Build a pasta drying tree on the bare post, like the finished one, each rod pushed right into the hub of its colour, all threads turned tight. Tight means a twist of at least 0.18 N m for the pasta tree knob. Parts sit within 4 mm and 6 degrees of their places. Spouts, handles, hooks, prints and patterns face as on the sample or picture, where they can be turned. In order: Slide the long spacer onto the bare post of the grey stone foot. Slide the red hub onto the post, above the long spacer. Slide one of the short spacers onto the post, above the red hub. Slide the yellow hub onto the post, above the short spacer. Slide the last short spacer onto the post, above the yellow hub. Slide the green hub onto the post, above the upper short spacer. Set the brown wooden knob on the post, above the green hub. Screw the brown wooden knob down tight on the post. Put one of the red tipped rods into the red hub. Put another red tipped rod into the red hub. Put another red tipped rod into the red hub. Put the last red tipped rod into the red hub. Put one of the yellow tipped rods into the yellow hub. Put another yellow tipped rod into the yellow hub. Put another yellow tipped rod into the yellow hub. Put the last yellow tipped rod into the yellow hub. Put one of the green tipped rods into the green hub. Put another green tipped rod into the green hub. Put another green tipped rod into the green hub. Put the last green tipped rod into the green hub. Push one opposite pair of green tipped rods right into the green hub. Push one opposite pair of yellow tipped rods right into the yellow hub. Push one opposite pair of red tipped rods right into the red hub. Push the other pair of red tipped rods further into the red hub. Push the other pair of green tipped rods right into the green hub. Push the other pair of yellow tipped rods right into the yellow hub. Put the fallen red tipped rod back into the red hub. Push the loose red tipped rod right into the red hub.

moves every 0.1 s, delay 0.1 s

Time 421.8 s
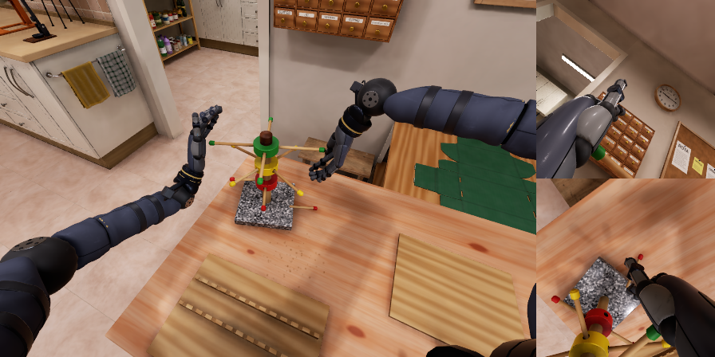C546 R525605371413547510547588495000t556604575i521606624m504606625r488607621l471604602e609548309 L472588378591464521541568439000t556396575i521394624m504394626r488393622l468398604e407593292 E490547

R492499501 L509499499
R491500501 L510500499
R490500501 L510500499
R490500501 L509500499
R492499501 L507500499
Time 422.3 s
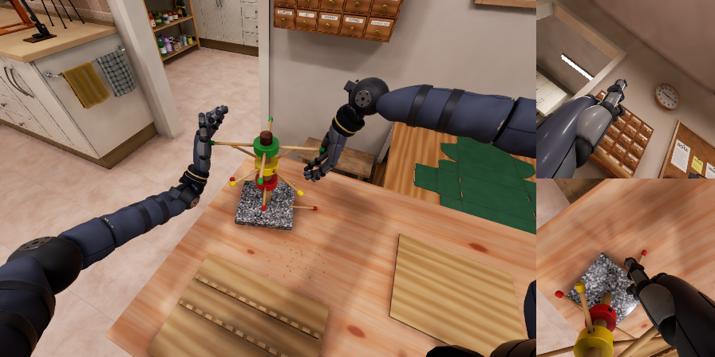C546 R521604371413548510547588495000t556604575i521606624m504606625r488607621l471604602e606548311 L477588377591464521541568439000t556396575i521394624m504394626r488393622l468398604e409594292 E490547

R495499500 L505500499
R496500500 L504500499
R496500500 L504500499
hold
hold
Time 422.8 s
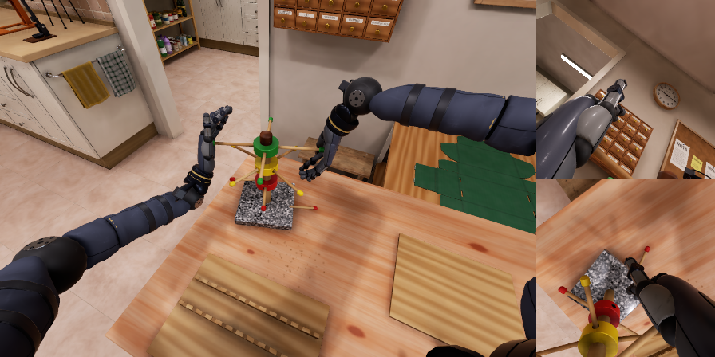C546 R518604372412547510547588495000t556604575i521606624m504606625r488607621l471604602e604548312 L479588377591464521541568439000t556396575i521394624m504394626r488393622l468398604e410594292 E490547

R495500500 L505500500
R494501501 L507499500
R492501502 L508499500
R491500502 L509499500500501499500
R492500501 L509499499
hold
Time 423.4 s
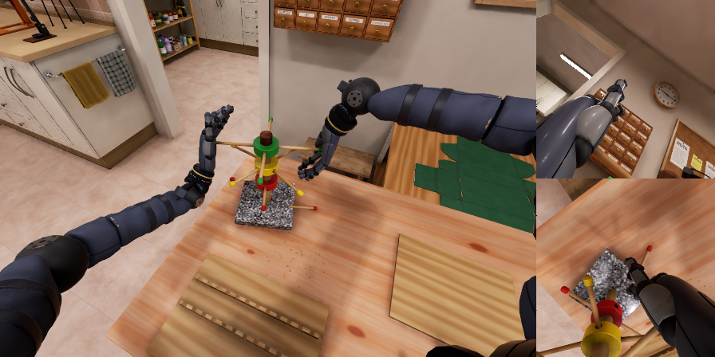C546 R517605373412547510547588495000t556604575i521606624m504606625r488607621l471604602e604548313 L480588378591465521540568439000t556396575i521394624m504394626r488393622l468398604e411594293 E490547

hold
hold
R492499498
R491499498 L508500497
R491499499 L509500497
L509499498
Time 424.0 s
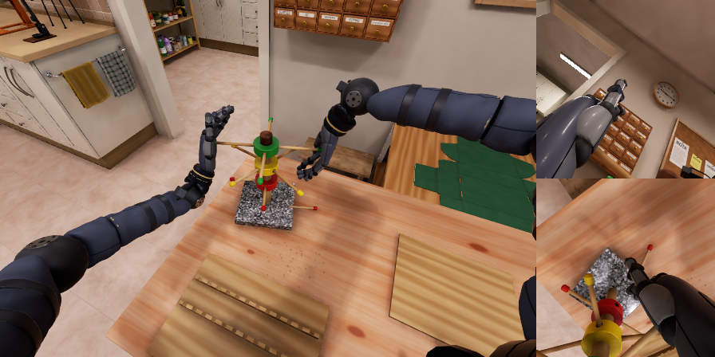C546 R516605372412547510546588495000t556604575i521606624m504606625r488607621l471604602e603548313 L480588377591465521540568439000t556396575i521394624m504394626r488393622l468398604e411594293 E490547

R493500499
R493500499
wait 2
R493499500 L509499498
R492499500
R491499500
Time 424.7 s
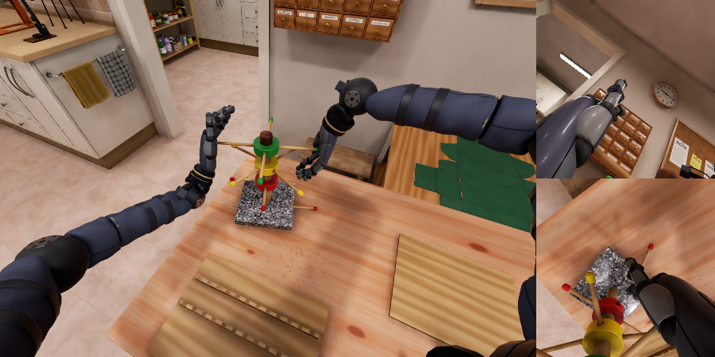C546 R516605373412547510546588495000t556604575i521606624m504606625r488607621l471604602e603548314 L481588377591465521540568439000t556396575i521394624m504394626r488393622l468398604e411594293 E490547

R491500500 L509500498
hold
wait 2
R493499499 L509499498
R492499499 L509499497
R491499499
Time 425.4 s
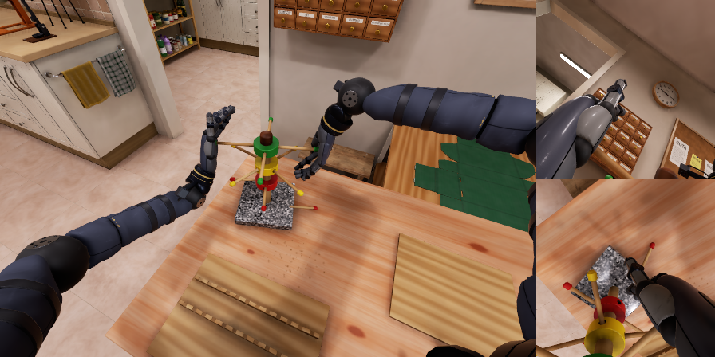C546 R515605373412547510546588495000t556604575i521606624m504606625r488607621l471604602e602548314 L481588377591465521540568439000t556396575i521394624m504394626r488393622l468398604e411594293 E490547

R491499499 L509499498
hold
hold
hold
R493500500
R492500500 L509499498
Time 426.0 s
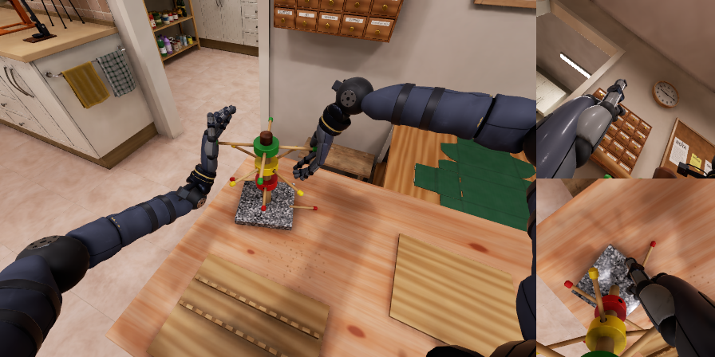C546 R514604373412547510546588495000t556604575i521606624m504606625r488607621l471604602e602548315 L482588377591465521540568439000t556396575i521394624m504394626r488393622l468398604e411595293 E490547

R491500500
R491500499 L509499498
hold
hold
hold
R492500500 L508500498
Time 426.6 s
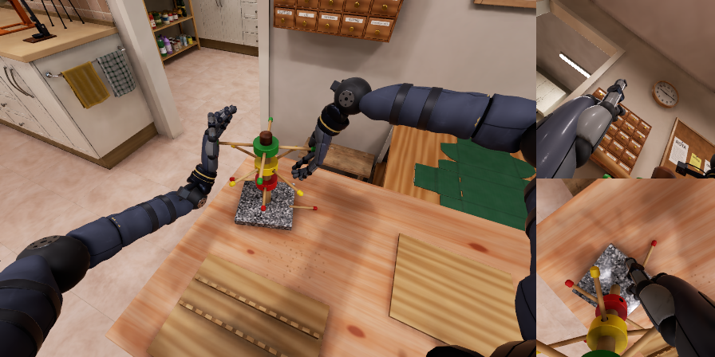C546 R513605373412547510546589495000t556604575i521606624m504606625r488607621l471604602e601548315 L482588377591465521540568439000t556396575i521394624m504394626r488393622l468398604e411595293 E490547

R491499500 L509500498
R490499499 L509500498
R489499499 L509500498
hold
hold
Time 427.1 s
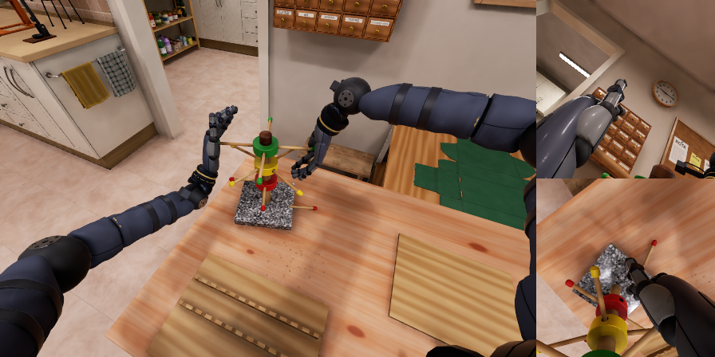C546 R512605373412546510546589495000t556604575i521606624m504606625r488607621l471604602e600549315 L483588377591465521540568439000t556396575i521394624m504394626r488393622l468398604e411595293 E490547

hold
L508499498
L509499498
L509500498
L509500498
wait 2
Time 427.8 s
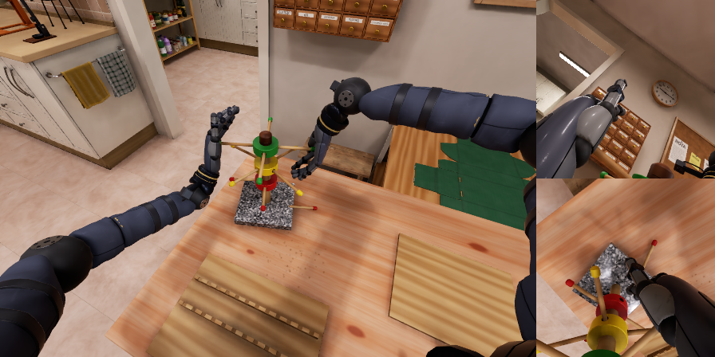C546 R512605373412546510546589495000t556604575i521606624m504606625r488607621l471604602e600549315 L484588377591465521540568439000t556396575i521394624m504394626r488393622l468398604e412595293 E490547

hold
L508500498
L510500498
L510500498
hold
L510499498
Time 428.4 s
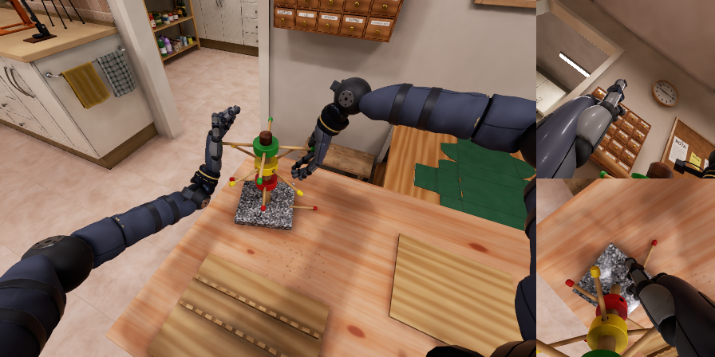C546 R512605373412546510546589495000t556604575i521606624m504606625r488607621l471604602e601549315 L484588377591465521540568439000t556396575i521394624m504394626r488393622l468398604e412595293 E490547

hold
R490500499 L509499498
R495500498 L506499498498500498500
R503500497 L501500500496501498500
R520500495 L493502504493501499500
R536501491500503499500 L486503509490502500500
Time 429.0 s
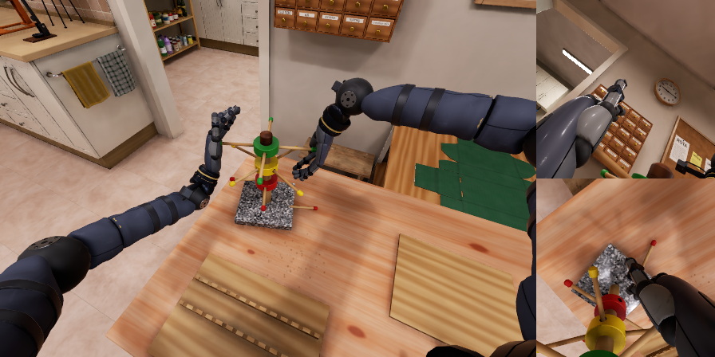C546 R514605372412546510546589495000t556604575i521606624m504606625r488607621l471604602e602549314 L484588377592466521539565436000t556396575i521394624m504394626r488393622l468398604e412595293 E490547

R540504484502511501500 L482506514486502501500
R532507478505519502500 L482509518484503501500
R517510477507521503500 L486512522483503501500
R503512479507520504500 L491516526482502501500
R495514482504518504500 L500519528481502500500
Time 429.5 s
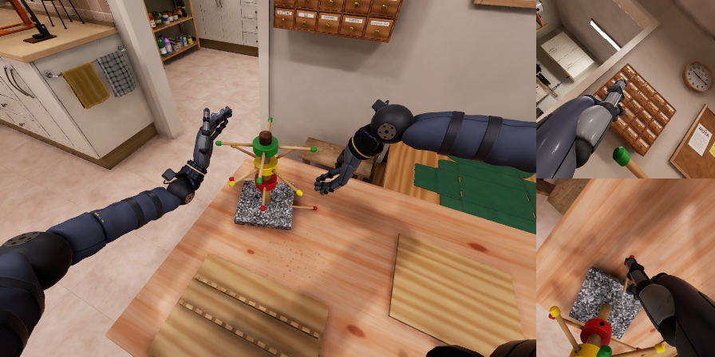C546 R529607365416543533542590491000t556604575i521606624m504606625r488607621l471604602e618550300 L476593386593473524535548420000t556396575i521394624m504394626r488393622l468398604e406591293 E490547

R491515483501517503500 L508520528481502499500
R487516482497518501500 L512518524483501499500
R482518482493518500500 L513516519485501500500
R476519487491518499500e474505528 L512514515488501500500
R473518493491518498500e467504533 L511510511490501500500
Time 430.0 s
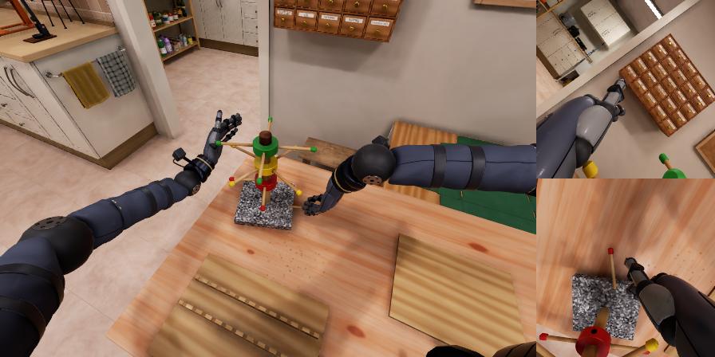C546 R523617355432541561533591475000t556604575i521606624m504606625r488607621l471604602e616554301 L481604400594481529532516407000t556396575i521394624m504394626r488393622l468398604e414588298 E490547

R480512499494513498500 L510507506493500500500
R489505503498507499500 L507503501496500500500
hold
L501499499
L500500500
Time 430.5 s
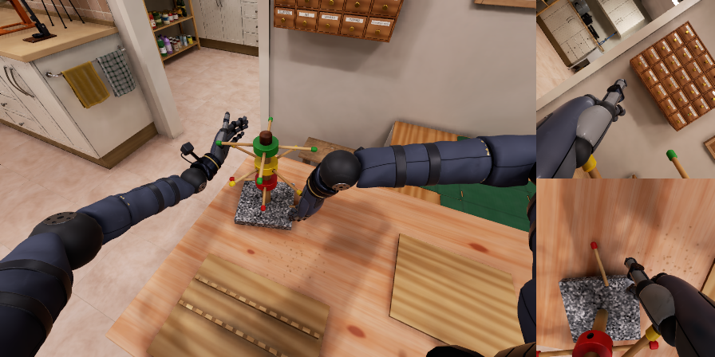C546 R516621355444547568530588464000t556604575i521606624m504606625r488607621l471604602e605555312 L485606402594484529531507405000t556396575i521394624m504394626r488393622l468398604e417587300 E490547

hold
hold
L502499498
R500500500 L503499497
L505500496
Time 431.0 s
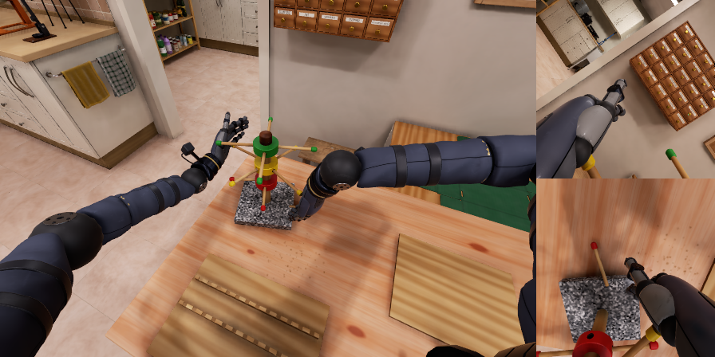C546 R516621355444547568530588464000t556604575i521606624m504606625r488607621l471604602e606555312 L485606402594484529531508405000t556396575i521394624m504394626r488393622l468398604e417587300 E490547

L506500495499500500500
L507500494
L506499495
L506499495
L506500495
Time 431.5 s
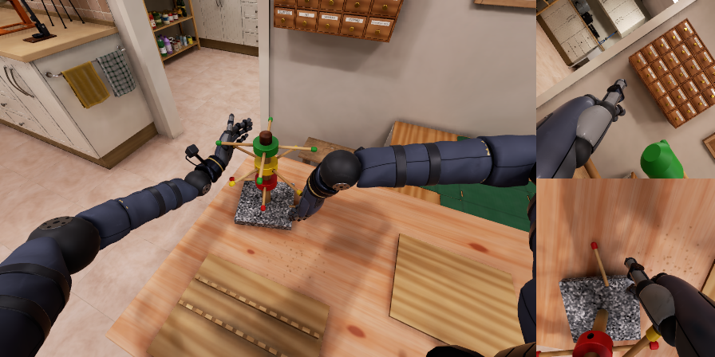C546 R516621355444547568530588464000t556604575i521606624m504606625r488607621l471604602e605555312 L488606399594484530531507405000t556396575i521394624m504394626r488393622l468398604e416589299 E490547

L505500496
L503500497
L503500498
hold
L505499499501503500500
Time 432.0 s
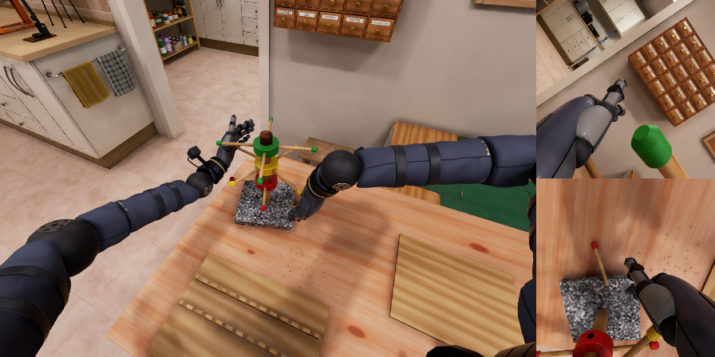C546 R516621355444547568530588464000t556604575i521606624m504606625r488607621l471604602e606555312 L490606398594484529531507405000t556396575i521394624m504394626r488393622l468398604e416590298 E490547

L507499500501506500500
L508499501501507500500
L508499501500507501500
L508499500500507501500
L508498500501508500500
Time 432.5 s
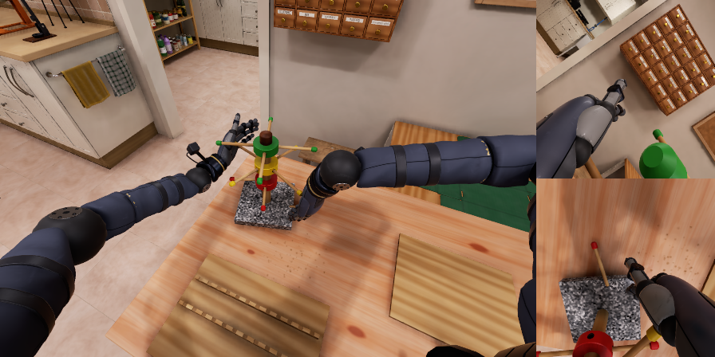C546 R516622355444547568530588464000t556604575i521606624m504606625r488607621l471604602e606555312 L492606398597485520521508403000t556396575i521394624m504394626r488393622l468398604e419586301 E490547

L508499500501508500500
L508499500500507500500
L504499502500504500500
L499498504
L496499506
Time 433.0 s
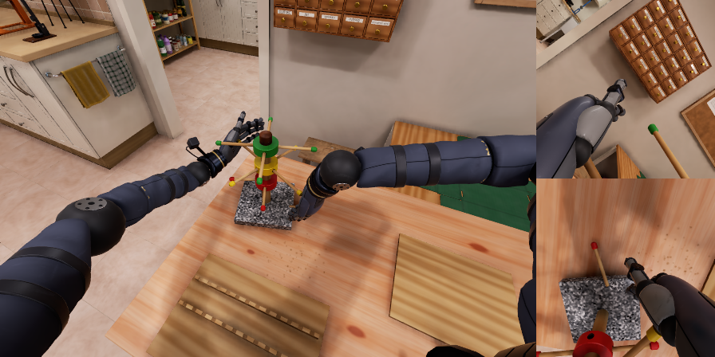C546 R516621355444547568530588464000t556604575i521606624m504606625r488607621l471604602e605555312 L494606398599485507508510401000t556396575i521394624m504394626r488393622l468398604e427583304 E490547

L493500508
hold
hold
hold
hold
R497500502 L501500500
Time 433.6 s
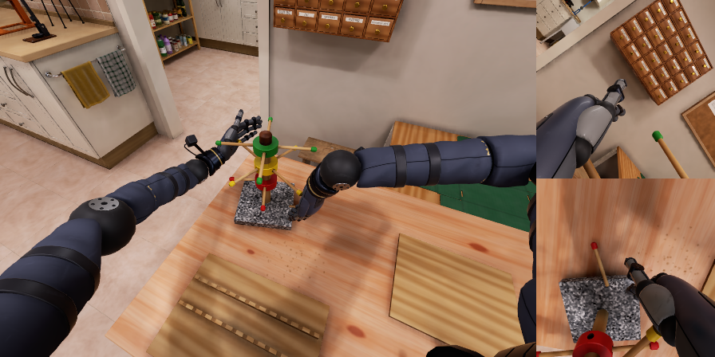C546 R516621355444547568530588464000t556604575i521606624m504606625r488607621l471604602e605555312 L492606401599485507509510401000t556396575i521394624m504394626r488393622l468398604e431584305 E490547

R495500505 L502500499
R493500507 L503500498
R492500508 L503500497
R492500508 L503500496
R493500508 L503500496
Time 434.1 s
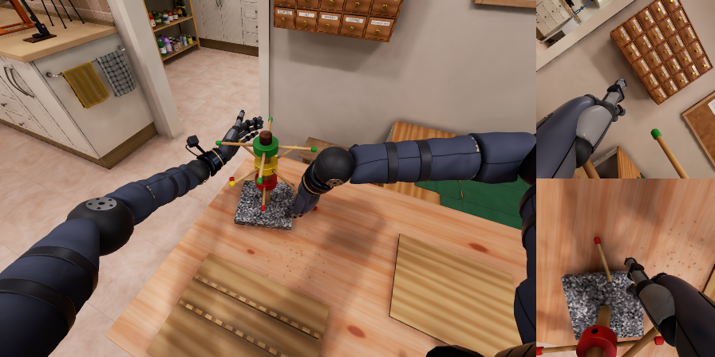C546 R513622358444547568530588464000t556604575i521606624m504606625r488607621l471604602e603555314 L494606400599485507509510401000t556396575i521394624m504394626r488393622l468398604e430584305 E490547

R495500506 L503499497
R497500504 L503499497
R497500503 L503500496
R497499503 L503500496
R497499503
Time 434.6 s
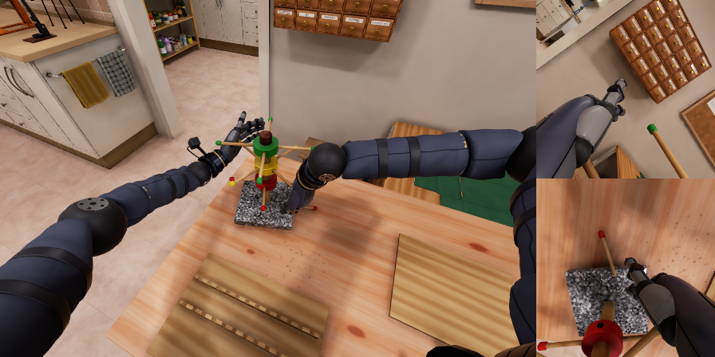C546 R511622360444547568530588464000t556604575i521606624m504606625r488607621l471604602e600556316 L495606398599485507509510401000t556396575i521394624m504394626r488393622l468398604e427583304 E490547

hold
L504501499499500500500
hold
hold
R496499504 L505500497
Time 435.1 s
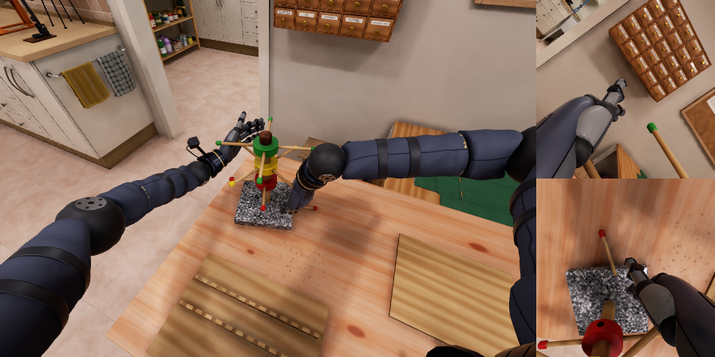C546 R511622361444547568530589464000t556604575i521606624m504606625r488607621l471604602e600556316 L495606398599486506508509401000t556396575i521394624m504394626r488393622l468398604e427583304 E490547

R494498505 L505500495
R493498507 L506500493
R493498507 L507500493
hold
hold
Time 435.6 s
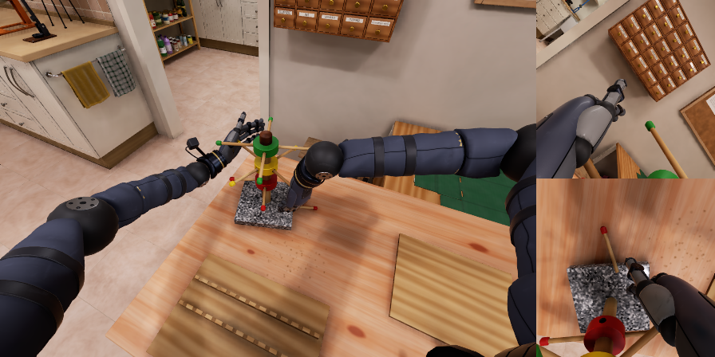C546 R509621362443546568530589464000t556604575i521606624m504606625r488607621l471604602e599556317 L495606397599486506508510401000t556396575i521394624m504394626r488393622l468398604e424582304 E490547

hold
R497498506 L509501497
R495498508 L510502496
R494498508 L510502496
R494499508 L509501496
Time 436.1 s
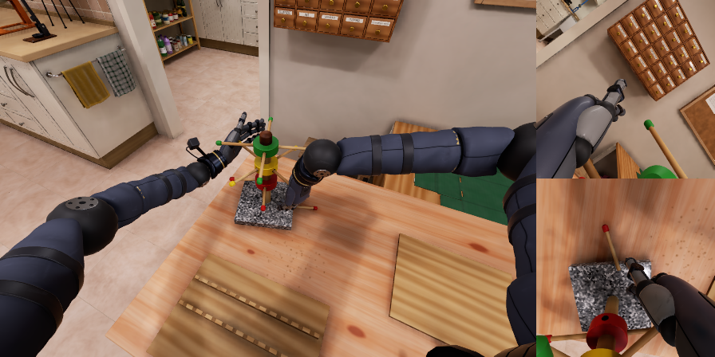C546 R508621363444547568530589464000t556604575i521606624m504606625r488607621l471604602e598556317 L495606396599486506507510401000t556396575i521394624m504394626r488393622l468398604e424582304 E490547

R495499506 L509501496
hold
L507501497
hold
hold
R495499505 L508501496
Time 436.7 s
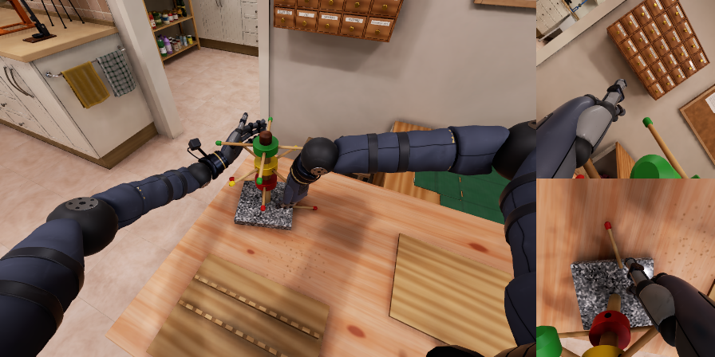C546 R507621364443546568530589464000t556604575i521606624m504606625r488607621l471604602e597556318 L496606396599486506507510401000t556396575i521394624m504394626r488393622l468398604e424583304 E490547

R494498506 L509501495
R493498508e492496505 L509502494
R493499509e490494506 L508502495
R493498509e491498505 L507502496
Re491499505
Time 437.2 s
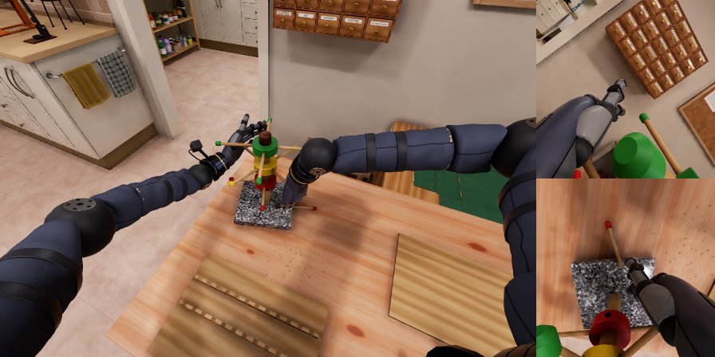C546 R507621365443546568529589465000t556604575i521606624m504606625r488607621l471604602e596555319 L497606395599486506507510401000t556396575i521394624m504394626r488393622l468398604e423583304 E490547

R492499509 L504502499
hold
hold
hold
R494498507 L506502498
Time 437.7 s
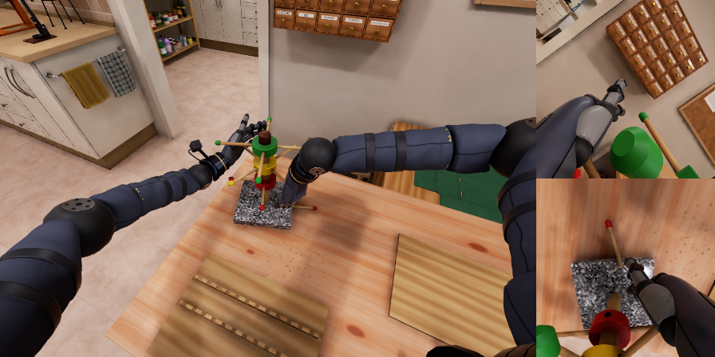C546 R506621365443546568529589465000t556604575i521606624m504606625r488607621l471604602e596555319 L497606395599486506507510401000t556396575i521394624m504394626r488393622l468398604e423583304 E490547

L507502498
hold
R495498507
hold
L508502496
L510502494
L511502493
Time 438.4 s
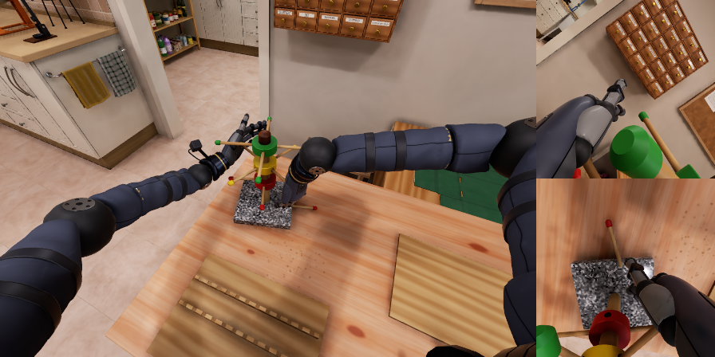C546 R507621365443546568529589464000t556604575i521606624m504606625r488607621l471604602e596555319 L497606395599486506507510401000t556396575i521394624m504394626r488393622l468398604e423583304 E490547

L512502492
L513502492
hold
hold
hold
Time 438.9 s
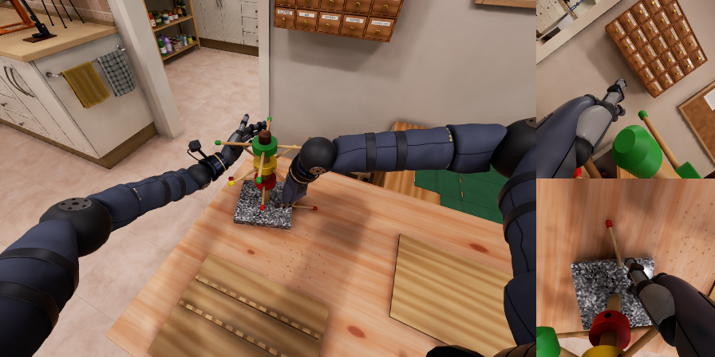C546 R507621365443546568530589464000t556604575i521606624m504606625r488607621l471604602e596555318 L497606394599487505506510401000t556396575i521394624m504394626r488393622l468398604e422582303 E490547

R493497507 L515502494
R492496508 L516502495
R492496510
R491497511
R491497511
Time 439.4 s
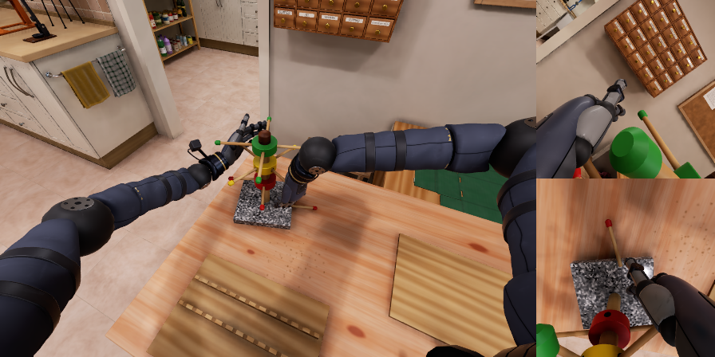C546 R506621365443546568529589464000t556604575i521606624m504606625r488607621l471604602e596555318 L497606394599487504506511401000t556396575i521394624m504394626r488393622l468398604e423582304 E490547

hold
hold
R494498509499500500500 L511502496499498499500
R496499506 L508501497499500500500
R498500504499501499500 L504501499
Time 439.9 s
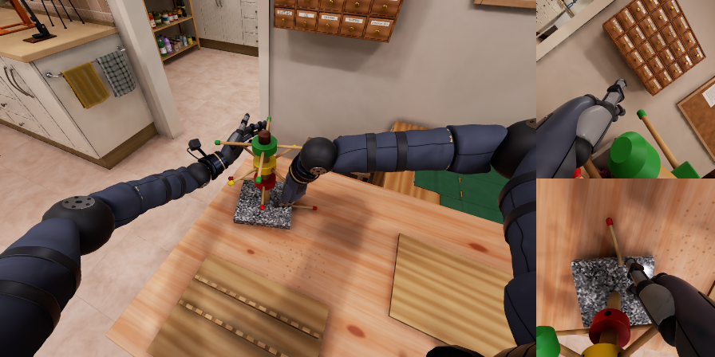C546 R506621365442545568528589465000t556604575i521606624m504606625r488607621l471604602e596556318 L497606394599488502504511401000t556396575i521394624m504394626r488393622l468398604e423582304 E490547

R500501500 L500501502
R505501493 L495501505
R512501484 L490500510
R520501474 L484499515
R523501468 L482499516
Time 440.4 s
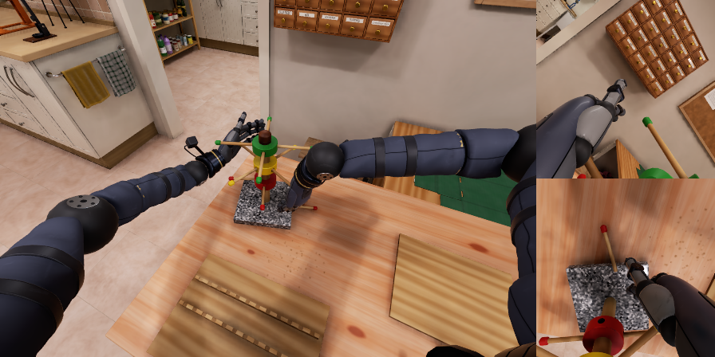C546 R510621360443546568529589465000t556604575i521606624m504606625r488607621l471604602e599556316 L494606397599487503505510401000t556396575i521394624m504394626r488393622l468398604e425582304 E490547

R519500474 L485499513
R512500483e514497489 L490499509
R505500492 L494499505
R501500498
hold
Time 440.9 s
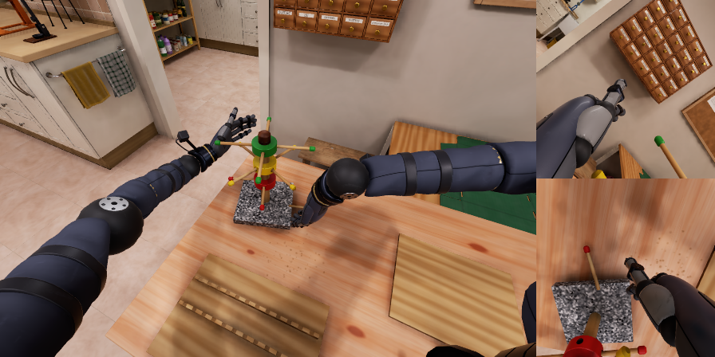C546 R517622350443546568529589464000t556604575i521606624m504606625r488607621l471604602e608556309 L487605402599487504505510401000t556396575i521394624m504394626r488393622l468398604e434584305 E490547

hold
L495492498504501504500
L488485495508502507500
L477482485511502507500
L471482475513503506500
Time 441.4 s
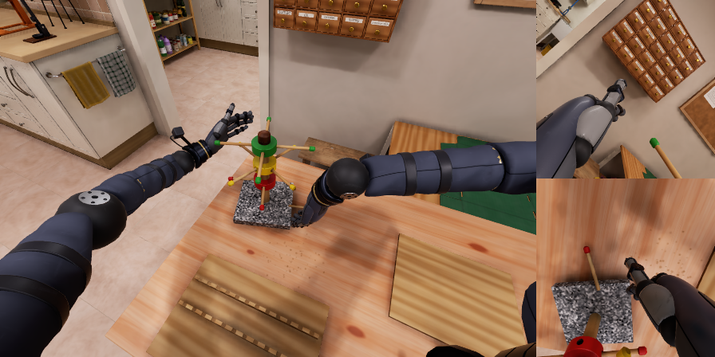C546 R517622350443546568529589464000t556604575i521606624m504606625r488607621l471604602e608556309 L484602400600494502503518402000t556396575i521394624m504394626r488393622l468398604e428580305 E490547

L476482474515503511500
L488485477515503517500
L497487481514502519500
L500488484514501520500
L501487485513501520500
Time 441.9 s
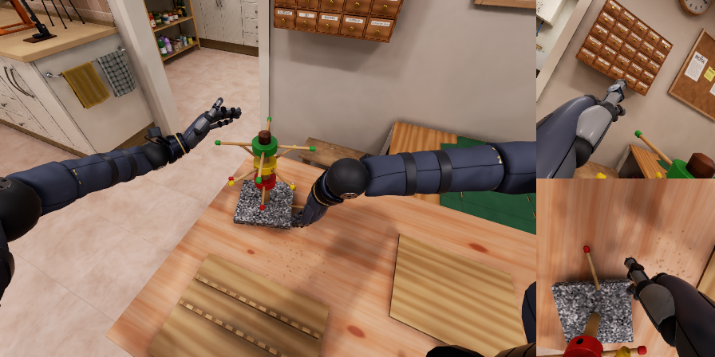C546 R517622350443546568529589464000t556604575i521606624m504606625r488607621l471604602e608556309 L476594388598520499490543410000t556396575i521394624m504394626r488393622l468398604e404567301 E490547

L502486484513502520500
L504485482513502520500
L506483481513502520500
L509479476512502519500
L511476473511502517500
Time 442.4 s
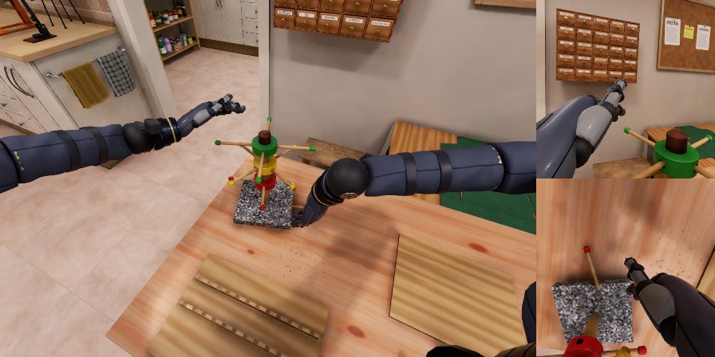C546 R517622350443546568529589464000t556604575i521606624m504606625r488607621l471604602e608556309 L478587379583555506469556423000t556396575i521394624m504394626r488393622l468398604e393551295 E490547

L508479478507501510500
L504485485503501504500
L501493493
L500498499
hold
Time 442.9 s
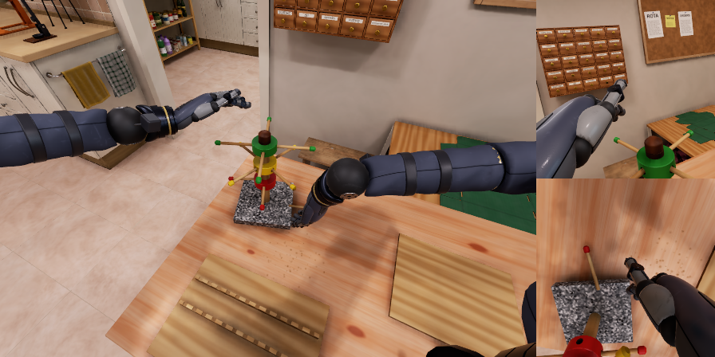C546 R517622350443546568529589464000t556604575i521606624m504606625r488607621l471604602e608556309 L480580370575565511460558429000t556396575i521394624m504394626r488393622l468398604e388540290 E490547

hold
hold
hold
R510500505500497501500
R520499509500494502500
R522498508498494501500
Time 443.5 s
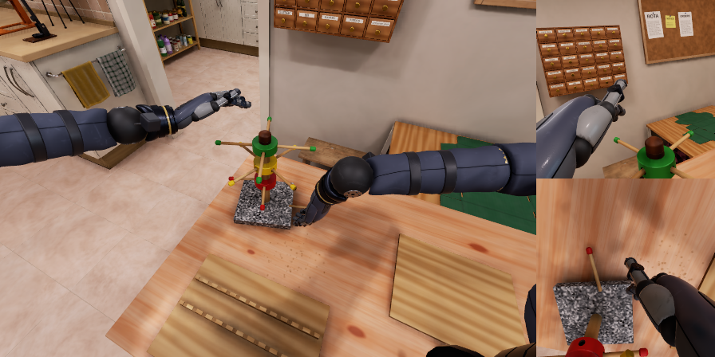C546 R521622352441546566529589465000t556604575i521606624m504606625r488607621l471604602e610556308 L480580370576565510460558429000t556396575i521394624m504394626r488393622l468398604e388540289 E490547

R518497505497496499500
R509497503498498498500
hold
hold
hold
